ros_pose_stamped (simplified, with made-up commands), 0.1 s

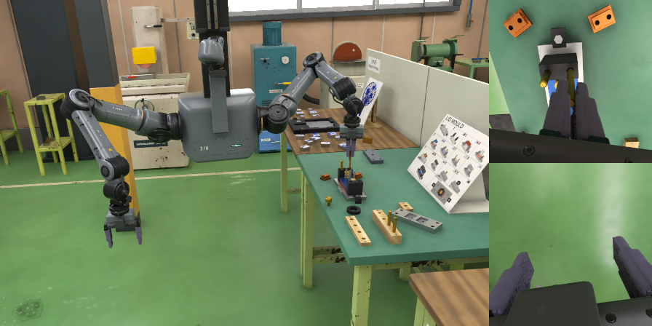R 363 -393 782, 0 0 -100, 0 -100 0, 94. L 147 540 963, 0 0 -100, 33 94 0, 9. Base. Camera 1716 -105 1574, -93 11 -36, 14 99 -4
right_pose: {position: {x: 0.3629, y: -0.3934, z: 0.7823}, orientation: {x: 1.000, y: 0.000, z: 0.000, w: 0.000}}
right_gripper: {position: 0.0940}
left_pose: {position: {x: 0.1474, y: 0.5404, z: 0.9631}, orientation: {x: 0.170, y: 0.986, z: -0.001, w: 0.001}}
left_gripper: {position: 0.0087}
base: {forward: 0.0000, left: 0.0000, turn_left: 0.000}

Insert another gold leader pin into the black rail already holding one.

left_pose: {position: {x: 0.1481, y: 0.5397, z: 0.9571}, orientation: {x: 0.170, y: 0.985, z: -0.002, w: 0.001}}
left_gripper: {position: 0.0001}
base: {forward: -0.0003, left: 0.0000, turn_left: 0.000}
